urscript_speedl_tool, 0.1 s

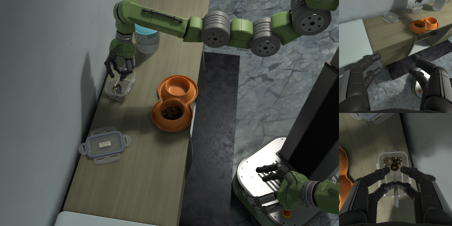R -195 1040 893, -20 94 -29, -92 -8 38, 22, tips 18 -19 146, 18 19 147, -18 6 143, -18 -7 142. L 229 902 379, -60 69 40, 56 1 83, 64, tips 18 40 147, 18 -40 147, -18 -40 146, -18 40 146. Camera 1128, 0 82 57, 100 0 0

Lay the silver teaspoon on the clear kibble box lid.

speedl(in_tool([0.045, 0.000, 0.019, -0.09, 0.10, 0.07]), a=5) # right
rq_move(211) # right
set_thumb([0.000, 0.000, 0.000]) # right
set_index([0.000, 0.000, 0.000]) # right
set_middle([0.000, 0.000, 0.000]) # right
set_ring([0.000, 0.000, 0.000]) # right
speedl(in_tool([0.000, 0.000, 0.000, 0.00, 0.00, 0.00]), a=5) # left
rq_move(124) # left
set_thumb([0.000, 0.000, 0.000]) # left
set_index([0.000, 0.000, 0.000]) # left
set_middle([0.000, 0.000, 0.000]) # left
set_ring([0.000, 0.000, 0.000]) # left
